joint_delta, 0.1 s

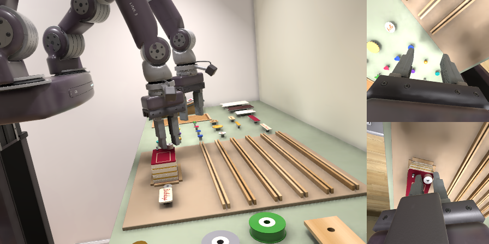R joints -9 10 60 92 0 17 -104, 364 -144 79, 1 0 -100, 92 39 1, 24. L joints -23 54 -9 109 0 26 151, 446 30 104, 0 0 -100, -78 -62 0, 57. Torso joints 752. Base. Camera 369 -836 292, 5 97 -23, 99 -9 -12

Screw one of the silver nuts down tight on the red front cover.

R501499500501501500497479 B500500500
